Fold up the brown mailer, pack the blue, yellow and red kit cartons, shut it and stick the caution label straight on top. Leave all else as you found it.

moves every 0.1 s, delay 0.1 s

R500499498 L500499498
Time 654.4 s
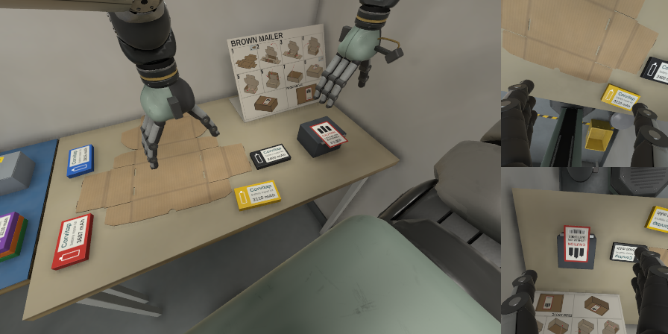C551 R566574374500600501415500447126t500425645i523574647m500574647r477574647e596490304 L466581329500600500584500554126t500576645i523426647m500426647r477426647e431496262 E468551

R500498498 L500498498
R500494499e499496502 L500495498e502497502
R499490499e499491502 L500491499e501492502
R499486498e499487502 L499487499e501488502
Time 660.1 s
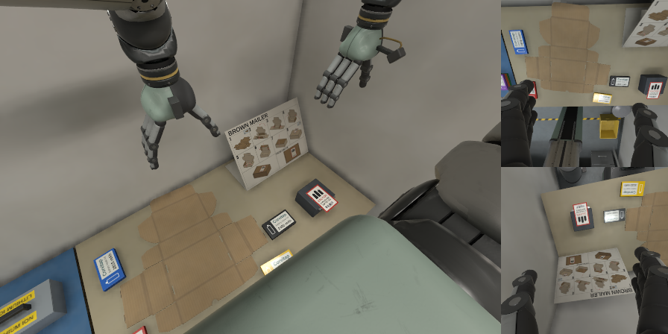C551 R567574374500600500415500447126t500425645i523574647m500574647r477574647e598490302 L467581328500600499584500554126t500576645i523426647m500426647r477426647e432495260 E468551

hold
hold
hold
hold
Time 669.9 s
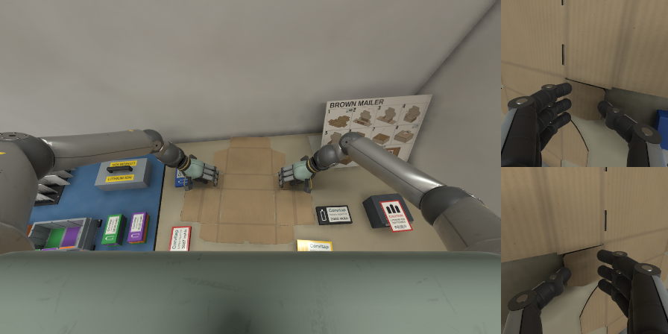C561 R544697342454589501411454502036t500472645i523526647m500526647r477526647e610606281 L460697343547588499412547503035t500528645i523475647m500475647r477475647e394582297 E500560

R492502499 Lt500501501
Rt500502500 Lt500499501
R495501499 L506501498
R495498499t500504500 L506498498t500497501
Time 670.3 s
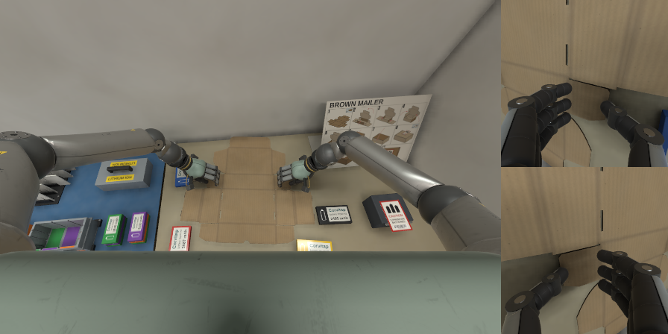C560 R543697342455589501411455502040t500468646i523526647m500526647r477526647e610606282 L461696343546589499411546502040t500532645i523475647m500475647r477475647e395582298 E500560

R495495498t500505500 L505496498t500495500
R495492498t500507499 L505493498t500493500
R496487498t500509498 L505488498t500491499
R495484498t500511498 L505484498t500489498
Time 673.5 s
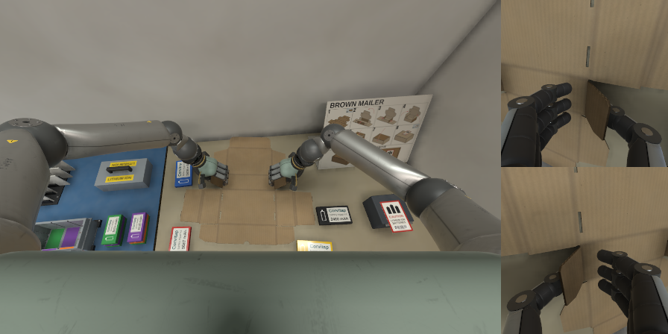C561 R533692341464593501407464503036t500472645i523526647m500526647r477526647e604606285 L471691342536593499407536503035t500528645i523475647m500475647r477475647e401579302 E500560

R469493499501500514500t500501500 L531492498500500487500
R469503500500500512500 L531502498500500488500
R474511500500500509500 L526512498500500491500
R483515500501500507500t500502500 L518515499500500493500
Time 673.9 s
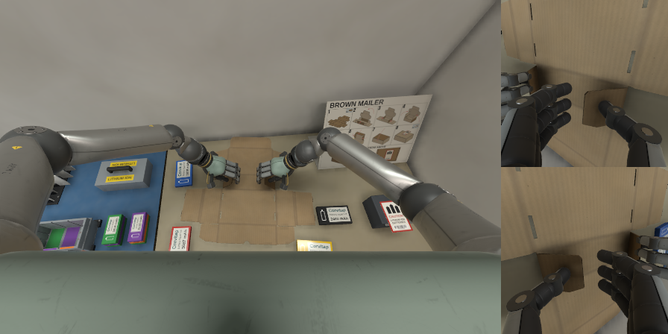C561 R520690342447585502415447503036t500472645i523526647m500526647r477526647e602609284 L485689341553585498415553503036t500528645i523475647m500475647r477475647e401583301 E500560

R489515499 L512515498500500495500
R495510499 L506511498
R499501499500500500500 L501502499t500499500
R503492499500500498500 L498493499500500502500
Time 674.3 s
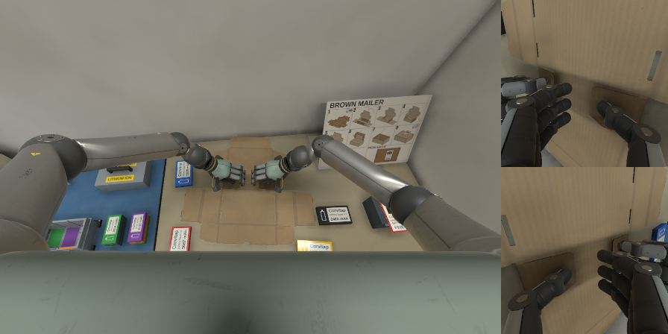C561 R516695342443582502418443502034t500474644i523526647m500526647r477526647e598612283 L489694342557582498418557503033t500525644i523475647m500475647r477475647e405588300 E500560

R511474499500500494500 L491475500500500507500e491479506
R518460499500500489500t500499501 L483460500501500510500t500501500e486468508
R522462498500500487500 L479461499501500513500
R523471493500500487500t500499500 L477470495500500514500t500501500
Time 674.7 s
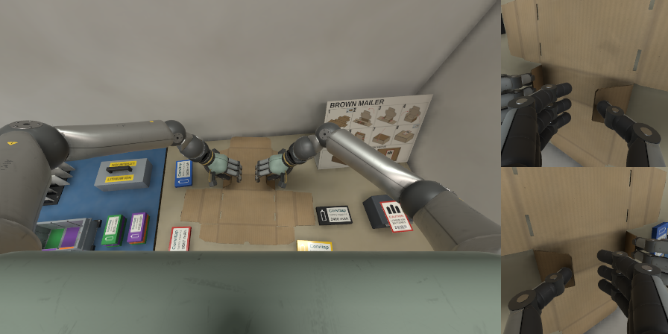C561 R522681342455589502411455502035t500473645i523526647m500526647r477526647e603606286 L482681341545589499411545503034t500526645i523475647m500475647r477475647e399577302 E500560

R523487480499500490500 L476486483500500510500
R522497468499500494500 L474496471500500506500
R520502457500500496500 L476502458500500503500
R518502451 L479503452500500502500e475499479
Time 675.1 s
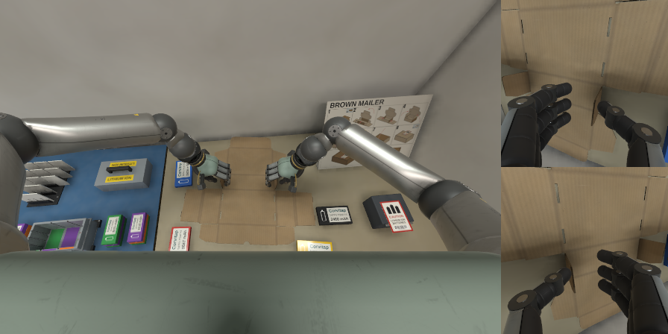C561 R531678332464593502407464503035t500473645i523526647m500526647r477526647e609604283 L473678332536593499407536503035t500527645i523475647m500475647r477475647e394573299 E500560

R518504449 L481504450e476499478
R517506452500500501500 L484505452500500499500e477500476
R518511452499500504500 L486511451500500496500
R517515453499500506500e530487460 L488515453500500494500
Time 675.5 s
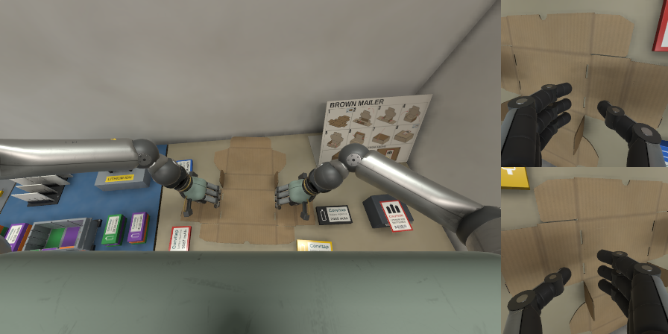C561 R539681311465593502407465503035t500473645i523526647m500526647r477526647e622604269 L465680311536593499407536503035t500527645i523475647m500475647r477475647e382572289 E500560

R515520454500500508500 L489520454499500492500
R512522460500499508500 L491523460499500492500
R508523475500500506500 L493524475500500495500
R504523489 L494523489
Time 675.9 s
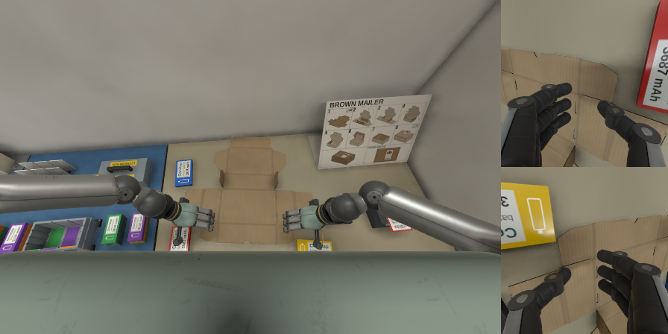C560 R545690293455589501411455502035t500473645i523526647m500526647r477526647e633598253 L461689293545589499411545502035t500527645i523475647m500475647r477475647e374577276 E500560

R501520497500500501500 L492516498500500499500
R499515499 L489509500
R499508499 L487503500
L488501498
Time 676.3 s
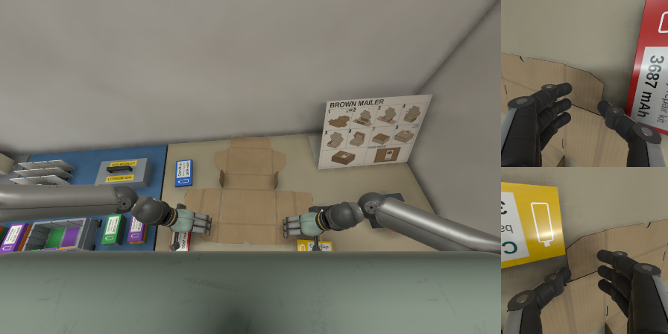C561 R545698291453588501412453503035t500473645i523526647m500526647r477526647e632600249 L457695292547588499412547503035t500527645i523475647m500475647r477475647e373579272 E500560

L497501498
L505502499
L506503500
L503504500
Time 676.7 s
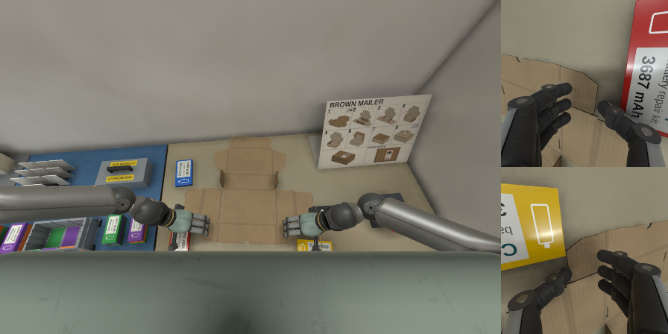C560 R545698291454589501412453503034t500474644i523526647m500526647r477526647e632601249 L457697292547588499412547503034t500527645i523475647m500475647r477475647e373580273 E500560

R500500499t500498501
hold
Lt500502501
Lt500503501
R499500499t500497501 L502501499
R494500498 L508500499500500499500t500504501
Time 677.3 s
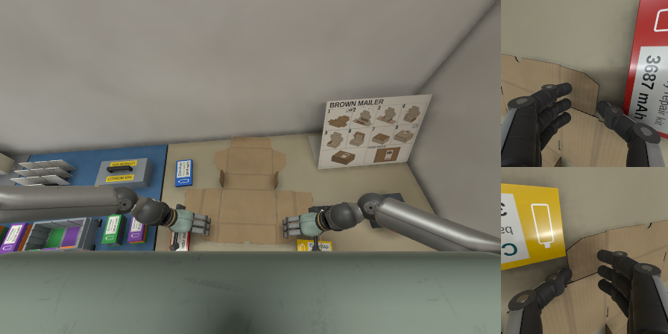C560 R545698291454589502411454503034t500474645i523526647m500526647r477526647e632601249 L457697292546589499411546503033t500525644i523475647m500475647r477475647e373580273 E500560

R490500498 L514500499
R489500499500501501500 L515500499t500504501e507504509
R489501499 L513500499
R491502499 L510502499
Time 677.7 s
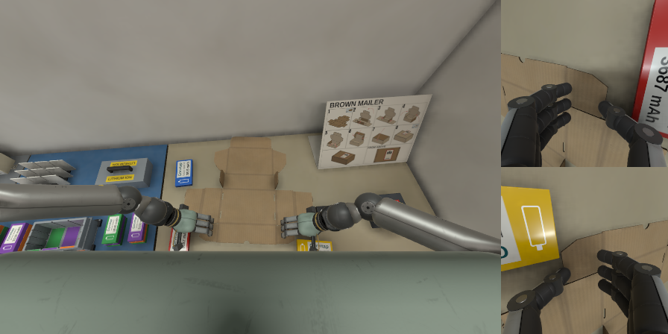C560 R543697291454589502411454503037t500471645i523526647m500526647r477526647e631602250 L460697292546589499411546502037t500529645i523475647m500475647r477475647e375581275 E500560

R493502499 L508503499t500498501
R494500499t500503500 L507501499500500497500t500496501
R494498499t500504500 L506498499t500495501
R494495499t500505500 L506496499t500493500
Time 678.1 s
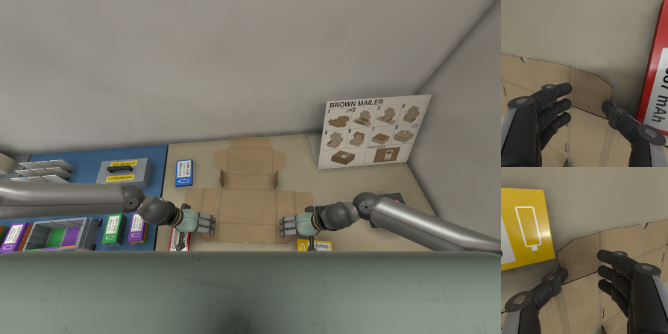C560 R542697291455589502411455503040t500468645i523526647m500526647r477526647e631603250 L461696293545589499411545502041t500533645i523475647m500475647r477475647e375581276 E500560

R494491499t500507500 L506492499t500491500
R495487499t500509499 L506487499t500489499
R494483499t500511498 L507484499t500487498
R491480499t500513498 L510481499t500485498
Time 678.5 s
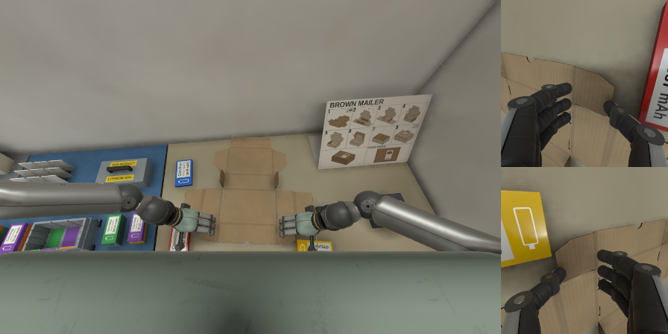C561 R541694291454589502411454504042t500466646i523526647m500526647r477526647e632601250 L462693292546589499411546502043t500535647i523475647m500475647r477475647e374579274 E500560

R487479499t500514497 L514479499t500484497
R483481499t500515497 L518480499t500483497
R481485500t500515497 L520484499t500482496
R485492499500499502500t500514497 L516492499t500483496
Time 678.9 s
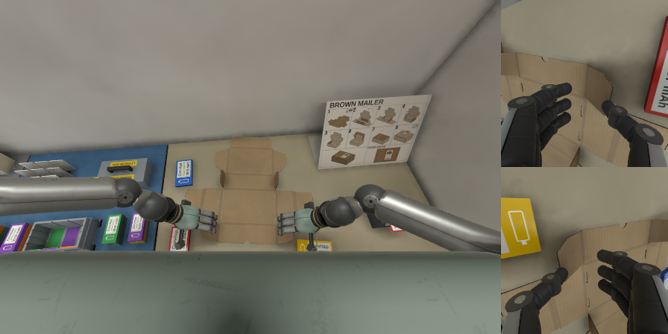C560 R538686291455589502411455503039t500469645i523526647m500526647r477526647e632600252 L465685292545589499411545502040t500532646i523475647m500475647r477475647e373577275 E500560

L510499499
hold
R498501499t500499501 Lt500501501
Rt500495502 Lt500505502
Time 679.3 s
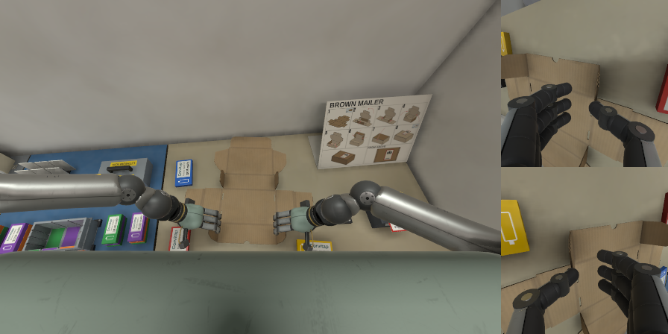C560 R535683291454589502411454503024t500484642i523526647m500526647r477526647e630602253 L468682292546589499411546502022t500514641i523475647m500475647r477475647e374577276 E500560

Rt500493503 Lt500509503
R502498498500500496500t500491503 L499498499500501504500t500511504
R507494498500500488500t500489504 L497492499500501512500t500513504e510495519
R514500500500500486500t500492502 L490497500501500515500t500511503e513496521
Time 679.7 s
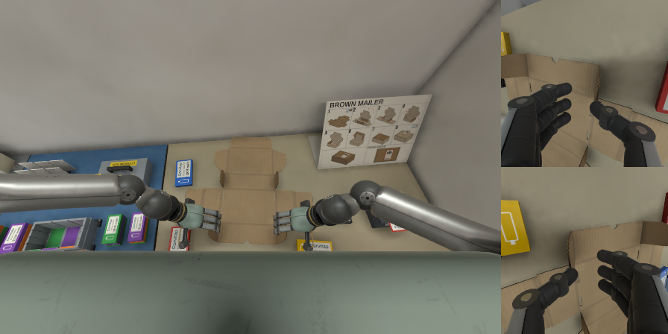C560 R535683291458591501409458503029t500478644i523526647m500526647r477526647e629602256 L468682292542591498410543503028t500521644i523475647m500475647r477475647e376576280 E500560

R520514500500500488500t500496501 L480510502501500514500t500505501
R518526499500500493500t500498500 L480524500501500509500t500502500
R510532498 L486531498
R496528499500500501500 L499529498500500500500
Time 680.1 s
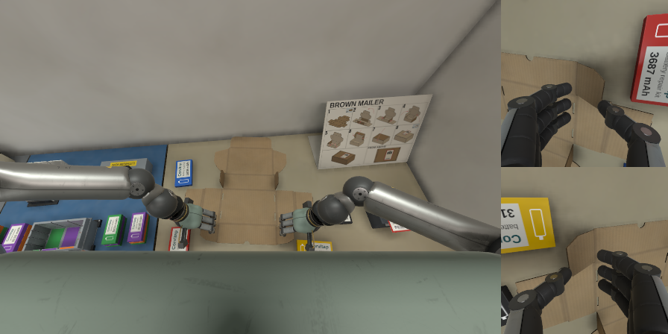C561 R542688290471596501404471503035t500473645i523526647m500526647r477526647e628603256 L461686292527596499404527503035t500527645i523475647m500475647r477475647e378577282 E500560

R481516500501500503500 L515520499500500498500
R474500501501500506500 L524506499500500495500
R474484500500500508500 L527488499500500493500e505502505
R474478500501500511500 L527480498500500490500e499496502
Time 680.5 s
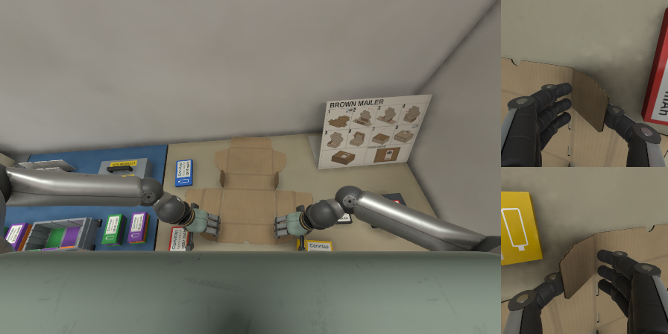C561 R536696291467594502406467503035t500472645i523526647m500526647r477526647e624608255 L466695292530595499405530503035t500527645i523475647m500475647r477475647e382583283 E500560

R472482500501500514500 L528480497500500486500
R470492499500500514500t500501499 L529489497500500486500
R467503500500500512500t500502499 L532499498499500487500
R472511501501500510500 L529508499499500490500t500498499
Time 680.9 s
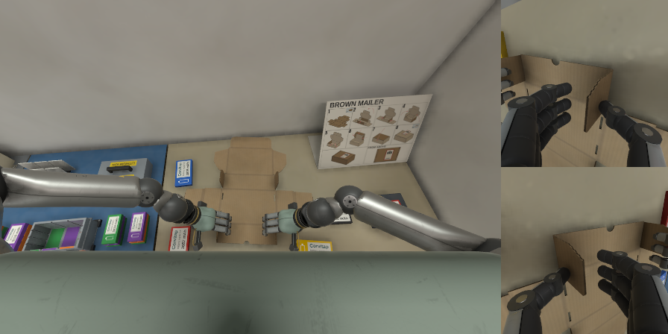C560 R524689291450587502413450502037t500471645i523526647m500526647r477526647e623609254 L478688292546589499411546503037t500529645i523475647m500475647r477475647e381583283 E500560

R482514501501500507500 L521514499500500492500
R491513499500500504500t500502500 L513515498500500495500t500497499
R495510498 L507513498t500498500
R499501499 L502504499
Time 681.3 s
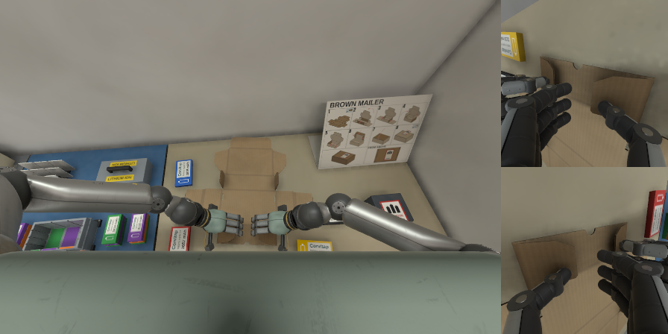C561 R514694292441581502419441502035t500473644i523526647m500526647r477526647e619614252 L488693291557582498418557503035t500527644i523475647m500475647r477475647e386590283 E500560

R504490499500500498500 L498495499501500501500
R510476499500500493500 L493481499501500504500t500501501e494486504
R516463498500500488500t500499501 L486466500500500509500t500502501e491475508
R521463499500500487500t500499501 L481462501500500512500e492473509
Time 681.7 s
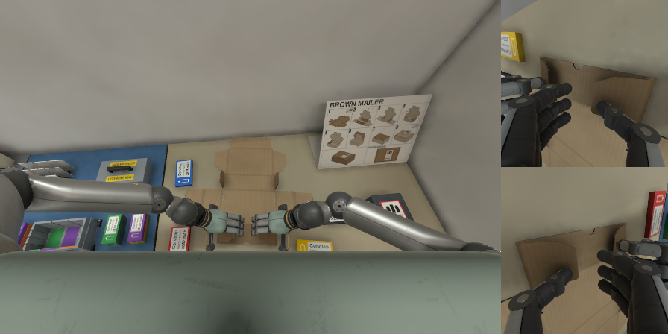C561 R516690291445583502417445502033t500474644i523526647m500526647r477526647e620613254 L488691291555584499416555503033t500525645i523475647m500475647r477475647e385589284 E500560

R525475501500500489500t500499500 L478469501501500513500e495476509
R530486509500500493500t500499500 L472480508501500510500t500501500e492477504
R535496519 L468492518
R538501528499500499500 L465500528
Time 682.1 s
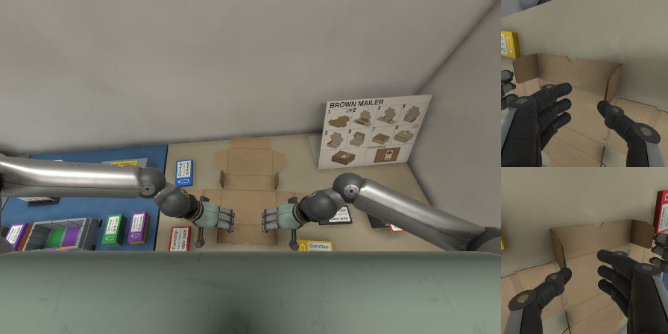C561 R527679293458591502409458502035t500473645i523526647m500526647r477526647e624607260 L477678293540592500408540504035t500527645i523475647m500475647r477475647e381578286 E500560

R537502534 L464502536
R537502535 L464502539
R538503534 L464502538
R540508531501500501500 L463506534500500500500
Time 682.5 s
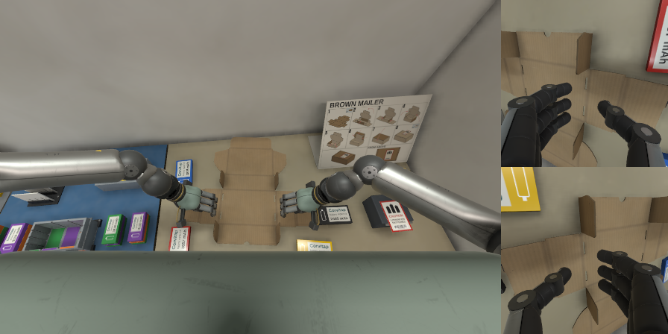C561 R546679309459591502409459503035t500473645i523526647m500526647r477526647e631598261 L460678310540592499408540503035t500527645i523475647m500475647r477475647e375571281 E500560

R541515526500500503500 L462512529500500498500
R540521522500500505500 L461519526500500496500e499501498
R534525519501500506500 L464525523500500494500e504506503
R524528513501500504500 L474528517500500495500
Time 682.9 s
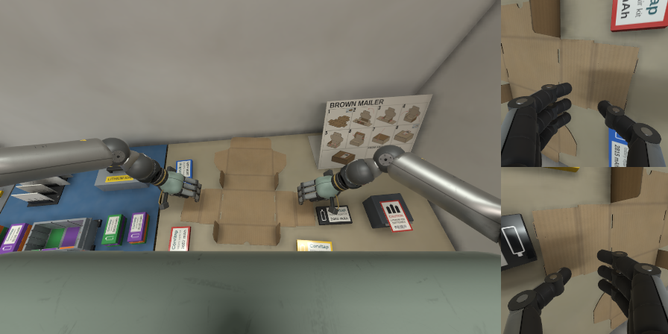C561 R561685320455589501411455503035t500473645i523526647m500526647r477526647e632596261 L445683321543590499410543503035t500527645i523475647m500475647r477475647e374570280 E500560

R510527506 L487528508
R500520500 L497522502
R500513498500501500500 L499515499
R500507498 L501508498
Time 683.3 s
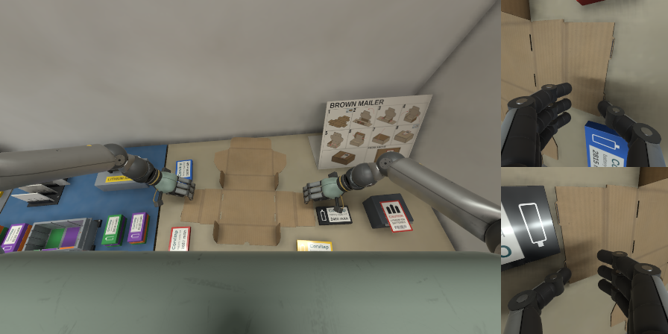C561 R567697323451587502413451502035t500473645i523526647m500526647r477526647e629599262 L438695326547588498412547503035t500527645i523475647m500475647r477475647e378576282 E500560

hold
Rt500497501
hold
Rt500496501
R495501497499500499500t500495502 L504501498500500499500t500502501
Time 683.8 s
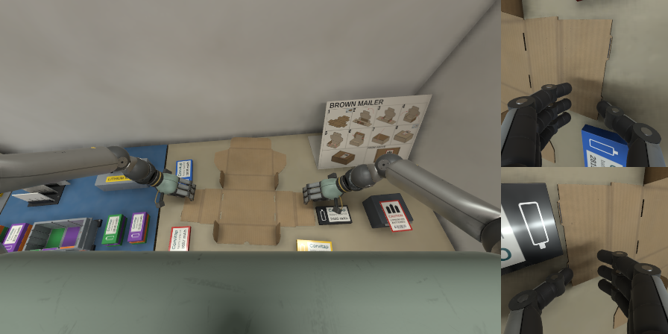C560 R568698324451587502413451503032t500476644i523526647m500526647r477526647e629600262 L438697327546589499411546503034t500526644i523475647m500475647r477475647e379577283 E500560

R491500496499500497500 L509500497500500498500t500503501
R488500496499500497500t500495502 L513500497
R486501496t500496501 L515501497
R487503496 L515502497
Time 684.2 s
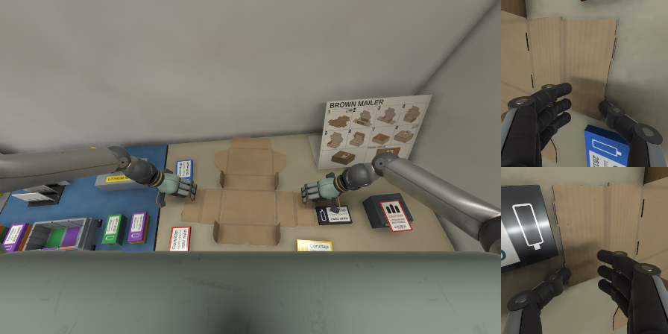C560 R566697324455589502411455503037t500471645i523526647m500526647r477526647e628600263 L439697327547588499412547503037t500529645i523475647m500475647r477475647e379577283 E500560

Lt500497500
R492503496t500504500 L510503497t500494500
R493501496t500505500 L509501497t500492500
R493498496t500507500 L509497497t500491500
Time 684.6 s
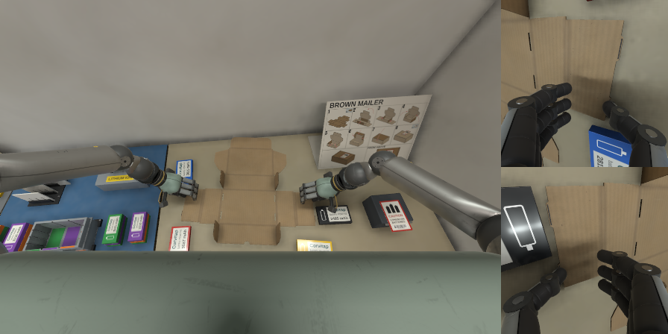C560 R565697324457590502410457503042t500466645i523526647m500526647r477526647e628600264 L441696327545589499411545503042t500534645i523475647m500475647r477475647e379577284 E500560

R493494496t500509500 L509494497t500489500
R493490497t500511499 L509489497t500486499
R493484498500500502500t500514498 L508484498t500484498
R491480498t500517498 L510480498t500481497
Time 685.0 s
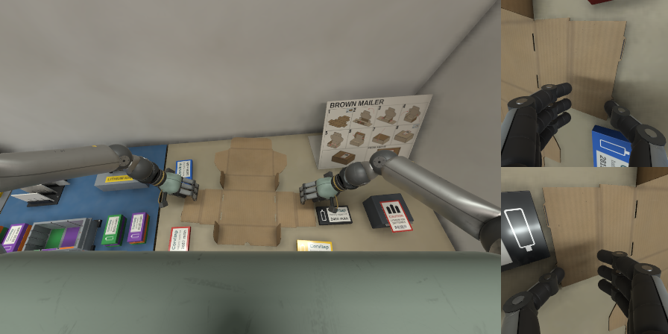C561 R564695323456590501410456504045t500463647i523526647m500526647r477526647e629599263 L442694326546589499411546503045t500537647i523475647m500475647r477475647e378576282 E500560

R487478498t500518497 L514477498t500480496
R482479499t500519496 L519478498t500479496
R477481499t500520496 L524480498500501497500t500479495e502494506
R479487499t500521495 L523487498t500480495
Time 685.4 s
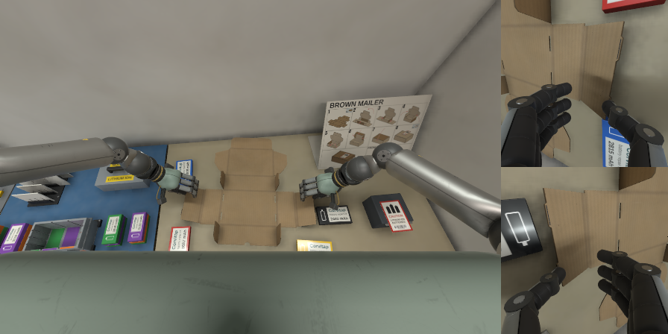C561 R562686323457590501410457504043t500465646i523526647m500526647r477526647e630597264 L444685326546589499411546503041t500533646i523475647m500475647r477475647e376572281 E500560

R485496499t500520495 Lt500482495
L508503499
Rt500506499 Lt500498500
Rt500499502 Lt500504503
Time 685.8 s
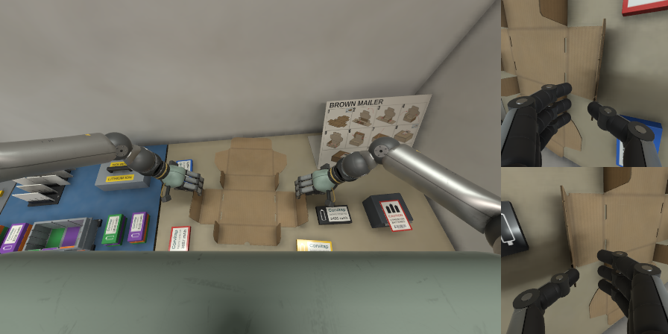C560 R557682324456590501410456504022t500486641i523526647m500526647r477526647e629597265 L449681326547588498412547504020t500512640i523475647m500475647r477475647e376571283 E500560

Rt500494504 Lt500508504
Rt500490504 Lt500512505
R498502498t500487505 Lt500514505
Rt500485505 Lt500516505
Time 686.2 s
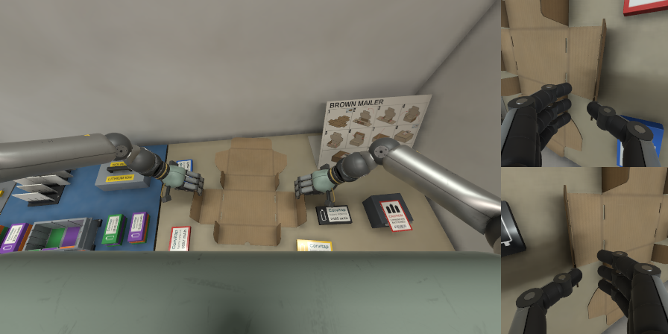C560 R556682324455589501411455504021t500487641i523526647m500526647r477526647e629597265 L449681326548588499412548504021t500513641i523475647m500475647r477475647e376571283 E500560

Rt500484505 Lt500517505
Rt500484504 Lt500517504
Rt500485504 Lt500515504
Rt500487503 Lt500513503
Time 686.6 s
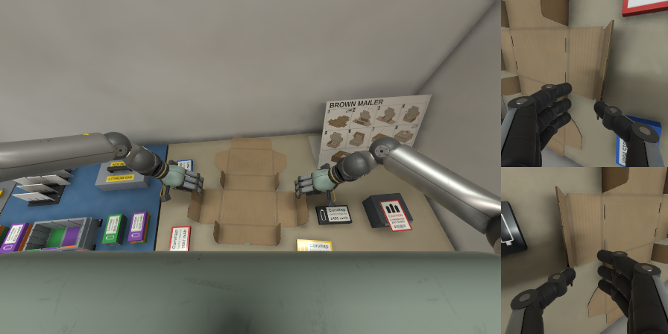C560 R557682324456590502410456504031t500477644i523526647m500526647r477526647e630597266 L449681327547588499412547503032t500524644i523475647m500475647r477475647e376570283 E500560

Rt500491502
Lt500503501
Rt500503501 Lt500496501
Rt500508500 Lt500491500
